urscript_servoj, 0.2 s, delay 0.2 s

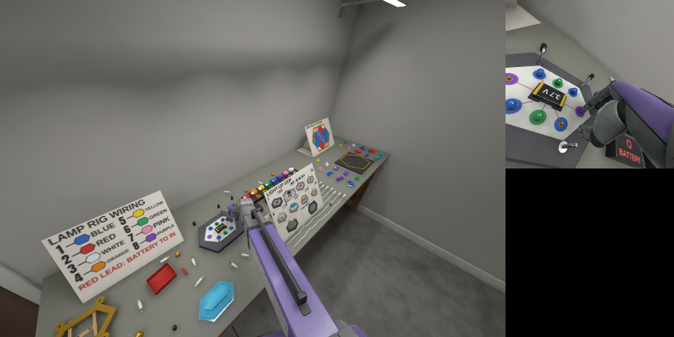R joints -8 81 56 10 -45 -17, 674 126 919, 0 0 -100, 94 35 0, 27, tips 15 27 122, 24 69 123, 6 69 123, -8 30 74, -18 31 65. Torso joints 706. Base. Camera 42 153 1703, 80 -17 -57, -21 -98 0
servoj([-0.1383, 1.4103, 0.056, 0.1813, -0.7840, -0.3019])
rq_move(180)
set_thumb([0.015, 0.027, 0.122])
set_index([0.024, 0.069, 0.123])
set_middle([0.006, 0.069, 0.123])
set_ring([-0.008, 0.030, 0.074])
set_little([-0.018, 0.031, 0.065])
set_torso([0.706])
set_base([0.000, 0.000, 0.0000])

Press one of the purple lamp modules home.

servoj([-0.1360, 1.3798, 0.056, 0.1881, -0.7554, -0.3129])
rq_move(179)
set_thumb([0.015, 0.026, 0.122])
set_index([0.024, 0.068, 0.123])
set_ring([-0.009, 0.031, 0.078])
set_little([-0.018, 0.032, 0.070])
set_base([0.000, 0.000, -0.0001])
